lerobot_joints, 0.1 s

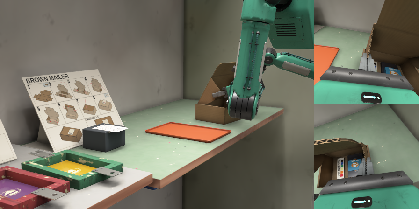R joints 5 32 -31 124 6 -70 34, 538 -199 162, 69 12 -71, 17 -98 0, 2. L joints 2 9 -56 105 -61 -75 77, 501 23 133, 92 22 -32, 24 -97 2, 2. Torso joints 799. Base. Camera -835 1398 418, 78 -60 -17, -61 -79 0
{"right_j1.pos": 4.7, "right_j2.pos": 31.7, "right_j3.pos": -30.9, "right_j4.pos": 123.8, "right_j5.pos": 6.0, "right_j6.pos": -70.2, "right_j7.pos": 33.7, "right_grip.pos": 2, "left_j1.pos": 2.2, "left_j2.pos": 9.1, "left_j3.pos": -56.1, "left_j4.pos": 105.3, "left_j5.pos": -61.2, "left_j6.pos": -74.8, "left_j7.pos": 77.3, "left_grip.pos": 2, "t1.pos": 798.8, "forward.pos": 0.0, "left.pos": 0.0, "turn_left.pos": 0.0}

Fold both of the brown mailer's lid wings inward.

{"right_j1.pos": -2.0, "right_j2.pos": 31.8, "right_j3.pos": -29.8, "right_j4.pos": 123.4, "right_j5.pos": -2.2, "right_j6.pos": -58.8, "right_j7.pos": 35.8, "right_grip.pos": 4, "left_j1.pos": 2.5, "left_j2.pos": 10.2, "left_j3.pos": -59.3, "left_j4.pos": 100.3, "left_j5.pos": -70.2, "left_j6.pos": -74.1, "left_j7.pos": 86.1, "left_grip.pos": 4, "t1.pos": 799.4, "forward.pos": 0.0, "left.pos": 0.0, "turn_left.pos": 0.0}
